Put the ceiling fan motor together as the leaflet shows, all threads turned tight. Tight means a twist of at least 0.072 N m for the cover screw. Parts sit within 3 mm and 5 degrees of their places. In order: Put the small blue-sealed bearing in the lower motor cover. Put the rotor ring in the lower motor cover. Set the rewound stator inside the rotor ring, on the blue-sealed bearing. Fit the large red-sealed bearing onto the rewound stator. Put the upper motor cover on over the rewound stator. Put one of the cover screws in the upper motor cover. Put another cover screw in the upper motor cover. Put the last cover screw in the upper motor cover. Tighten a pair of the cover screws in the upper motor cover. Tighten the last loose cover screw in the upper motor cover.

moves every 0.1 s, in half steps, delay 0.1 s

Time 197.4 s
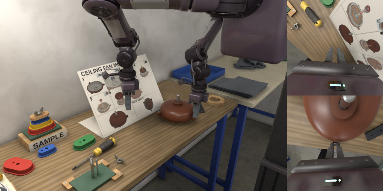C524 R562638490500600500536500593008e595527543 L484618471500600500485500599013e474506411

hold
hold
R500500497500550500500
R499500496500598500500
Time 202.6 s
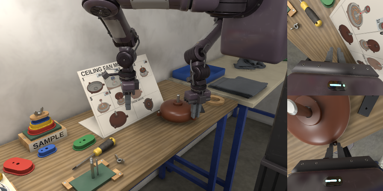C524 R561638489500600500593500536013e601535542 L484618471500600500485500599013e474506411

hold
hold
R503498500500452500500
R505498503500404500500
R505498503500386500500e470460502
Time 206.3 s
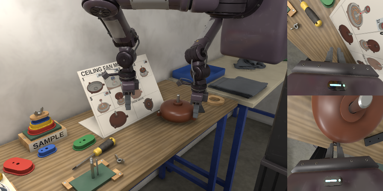C524 R562638490500600500533500594008e595527543 L484618471500600500485500599013e474506411

R500500494500594500500e521528500
R499500496500614500500
R499500496500608500505
R500500497500566500500
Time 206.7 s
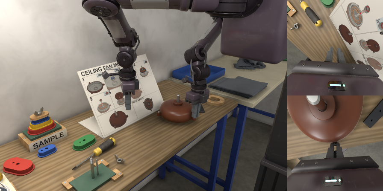C524 R561638489500600500585500553008e599532543 L484618471500600500485500599013e474506411

R501500499500522500500
hold
R501498499500492500500
R503498500500452500500e486482502
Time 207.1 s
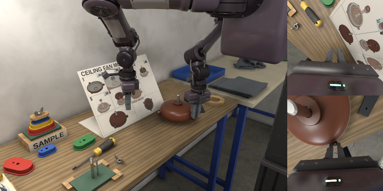C524 R561638489500600500593500538013e601535542 L484618471500600500485500599013e474506411

R505498503500408500500
R505500503500388500500
R505500503500392500487e470464500
R505498503500432500500
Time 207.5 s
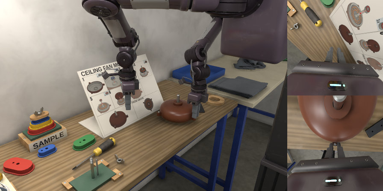C524 R562638490500600500542500591013e595528543 L484618471500600500485500599013e474506411

hold
hold
hold
hold
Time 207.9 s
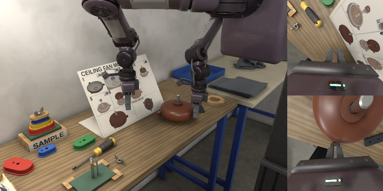C524 R562638490500600500533500595008e595527543 L484618471500600500485500599013e474506411

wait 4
R504502499
hold
hold
R503502497500548500500
R502502496499596501500
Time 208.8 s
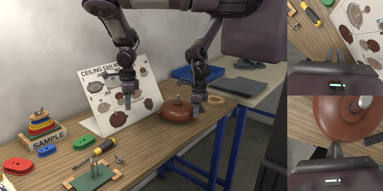C524 R562638490500600500537500593007e596529543 L484618471500600500485500599013e474506411

R500502494499614501500e528534499
R500502494500610500510
R502502496499570499505
hold
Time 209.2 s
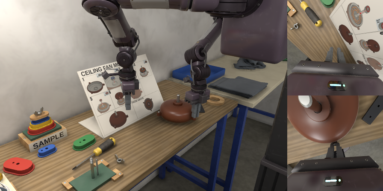C524 R561638489500600500592500540007e601535542 L484618471500600500485500599013e474506411

hold
R503502500500490500500
R503500503500450500500
R504500504500410500500
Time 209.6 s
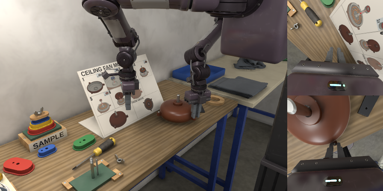C524 R562638489500600500590500543012e600534543 L485618471500600500485500599013e474506411

R505500503500390500500e470462502
R504500502499392501488
R504500502499432501500
R506500500501484501500
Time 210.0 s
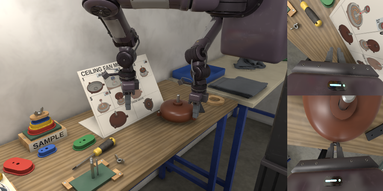C524 R562638490500600499542500591008e596528543 L484618471500600500485500599013e474506411

R503500497500546500500
R502500496500594500500
R500500494500614500500e524536497
R499500496500608500510
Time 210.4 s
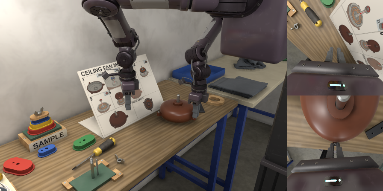C524 R562638489500600500571500570008e599533543 L484618471500600500485500599013e474506411

R500500497500568500505
hold
hold
R503500500500492500500
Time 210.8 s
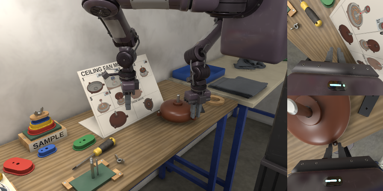C524 R561638489500600500593500536018e601535542 L484618471500600500485500599013e474506410

R504500502500452500500
R505500503500408500500
R505500503500388500500e470460502
R504500504500392500487
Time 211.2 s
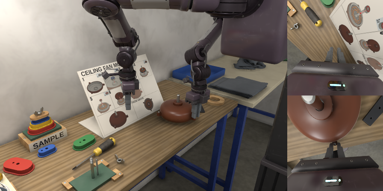C524 R562638489500600500567500574013e597530543 L485618471500600500485500599013e474506411

R504500504500432500500
R503500500499486501500
R500500497500546500500
R499500496500592500500
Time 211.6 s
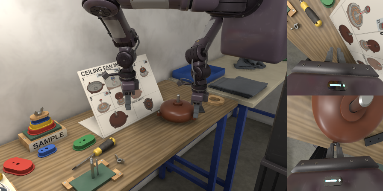C524 R562638490500600500539500592008e596529543 L484618471500600500485500599013e474506411

R499500496500614500500e527534500
R497500497500610500510
R499500499500568500505
hold
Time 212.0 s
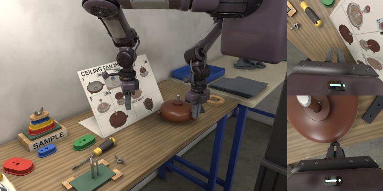C524 R561638489500600500592500539008e601535542 L484618471500600500485500599013e474506411

R503500500
R500500500499490501500
R503500500500450500500
R505500503501408501500
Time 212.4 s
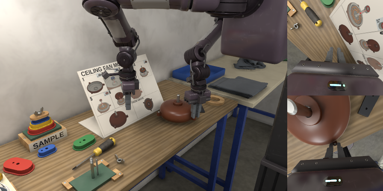C524 R561638489500600500590500543013e600534543 L485618471500600500485500599013e474506411

R505500503499388501500e474462504
R505500503500392500487
R504500502500434500500
R503500500500486500500
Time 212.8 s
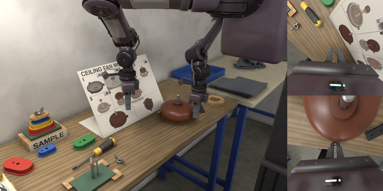C524 R562638490500600500536500593008e595528543 L485618471500600500485500599013e474506411

R501500499500546500500
R500500494500592500500e521528500
R499500496500612500500
R499500496500610500500
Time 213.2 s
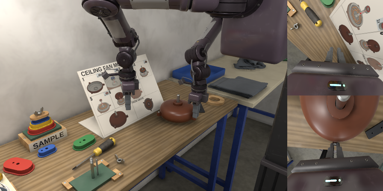C524 R562638489500600500563500577008e598531543 L484618471500600500485500599013e474506411

R499500499500570500500
hold
hold
hold
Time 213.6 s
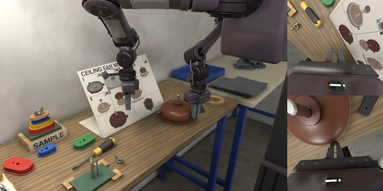C524 R561638489500600500594500535008e602536542 L484618471500600500485500599013e474506411

R503500500501500501510
R503500500501500501505
hold
hold
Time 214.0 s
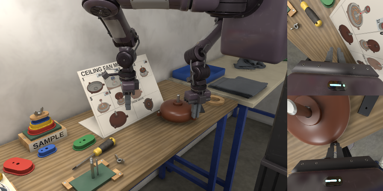C524 R561638489500600500594500535014e602536542 L484618471500600500485500599013e474506411

hold
hold
R503500500500474500500
R504500502500428500500e479474503
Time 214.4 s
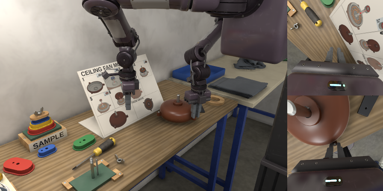C524 R561638489500600500591500542013e601535543 L485618471500600500485500599013e474506411

R505500503500396500500
R504500504500386500500
R504500504500410500487
R504500502500458500500
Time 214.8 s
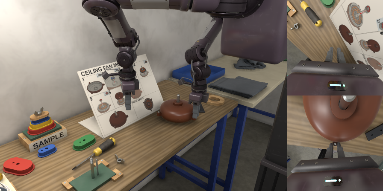C524 R562638490500600500538500593013e596528543 L484618471500600500485500599013e474506411

hold
hold
hold
hold
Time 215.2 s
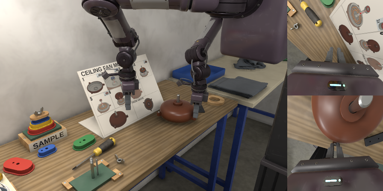C524 R562638490500600500533500594008e595528543 L484618471500600500485500599013e474506411

R503500497499526501500
R502500496499572501500e517518501
R500500494500604500500
R499500496500614500500
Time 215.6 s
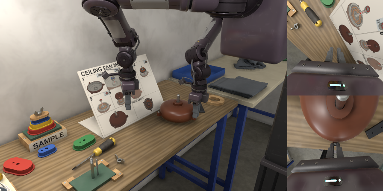C524 R562638489500600500572500570008e598532543 L484618471500600500485500599013e474506410

R499500499500590500500
R500500500500544500500
R501500501500512500500
hold
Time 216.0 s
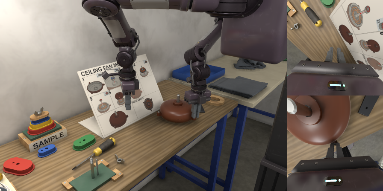C524 R561638489500600500594500535008e602536542 L484618471500600500485500599013e474506411

hold
R501500501500500500510
R501500501500500500505
hold
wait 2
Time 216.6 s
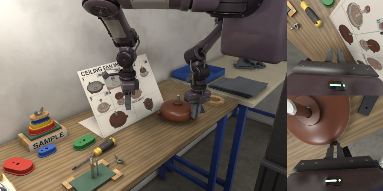C524 R561638489500600500594500535013e602535543 L484618471500600500485500599013e474506411

hold
R503488500
R504466499
R517438504500500500515
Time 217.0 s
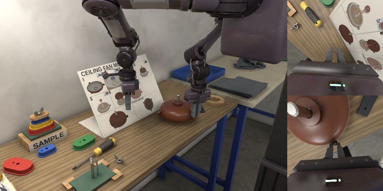C524 R561636489500600500594500535013e602535543 L484618471500600500485500599013e474506411

R540416512
R564408521500500500536e552442537
R582414526e563430538
R587424529500500500540e576426534
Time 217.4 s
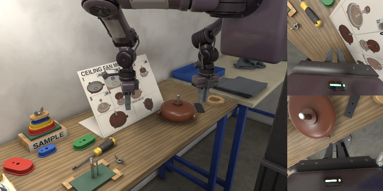C524 R573616493499600500594501535030e612522551 L484618471500600500485500599013e474506411

R587436529500500500538e591438524
R568464520499500499526e577464512
R538504509
R514520504501500499500
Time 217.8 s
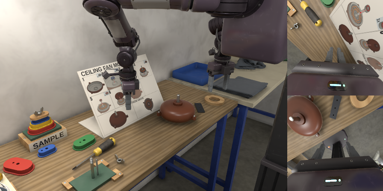C524 R587609498499600499594501535070e628514554 L485618471500600500485500599013e474506411

R503512500
hold
hold
hold
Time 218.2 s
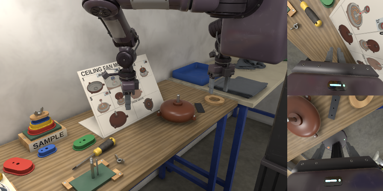C524 R587611499500600500594500535070e628515554 L484618471500600500485500599013e474506411

hold
hold
R500500497
hold
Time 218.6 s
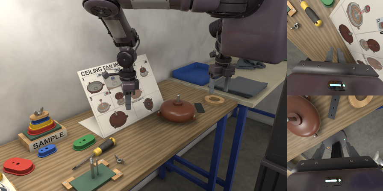C524 R587611498500600500594500535070e628515554 L485618471500600500485500599013e474506411

R500498497
hold
hold
hold
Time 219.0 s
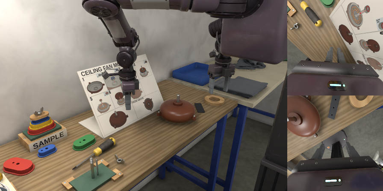C524 R587610498500600500594500535070e628515554 L485618471500600500485500599013e474506411

hold
hold
hold
hold
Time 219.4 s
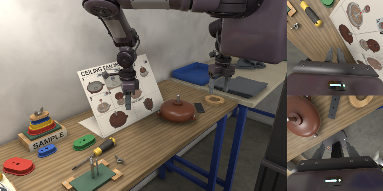C524 R587610498500600500594500535070e627515554 L485618471500600500485500599013e474506411

hold
hold
hold
hold
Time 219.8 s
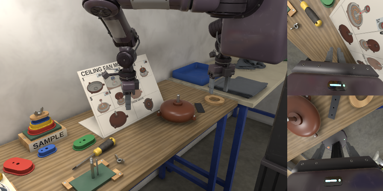C524 R587610498500600500594500535070e627515554 L485618471500600500485500599013e474506411

done
